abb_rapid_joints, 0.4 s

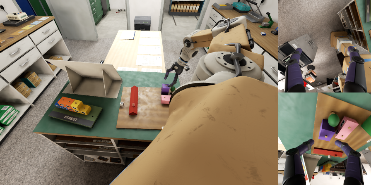R joints 90 92 -125 62 -50 36 -68, 225 -658 116, 26 26 -93, -71 70 0, 58, tips 0 -38 146, 0 37 146. L joints 149 0 146 45 -43 115 -161, 383 425 629, 0 0 -100, 0 -100 0, 126, tips 0 75 146, 0 -74 147. Torso joints 658. Base. Head -56 49. Camera 59 -67 665, 37 -55 -75, -83 -56 0
T_ROB_R: MoveAbsJ [89.7,92.5,-124.5,61.8,-49.7,36.3,-67.6], vmax, fine, tool0;
T_ROB_R: g_MoveTo 58.3;
T_ROB_R: Set_thumb [0.0,-37.8,146.0];
T_ROB_R: Set_index [0.0,37.0,146.5];
T_ROB_L: MoveAbsJ [149.2,0.4,145.7,45.0,-43.5,114.6,-161.2], vmax, fine, tool0;
T_ROB_L: g_MoveTo 126.1;
T_ROB_L: Set_thumb [0.0,74.6,146.0];
T_ROB_L: Set_index [0.0,-74.1,146.5];
Set_torso [658.2];
Set_base [0.0,0.0,0.0];
Set_head [-55.8,48.6];

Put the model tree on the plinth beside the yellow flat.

T_ROB_R: MoveAbsJ [88.4,98.3,-123.5,62.9,-50.4,36.3,-70.9], vmax, fine, tool0;
T_ROB_R: g_MoveTo 58.9;
T_ROB_R: Set_thumb [0.0,-37.9,146.0];
T_ROB_R: Set_index [0.0,37.7,146.5];
T_ROB_L: MoveAbsJ [149.0,0.5,145.8,44.7,-43.4,114.7,-161.0], vmax, fine, tool0;
Set_base [0.2,-0.1,0.0];
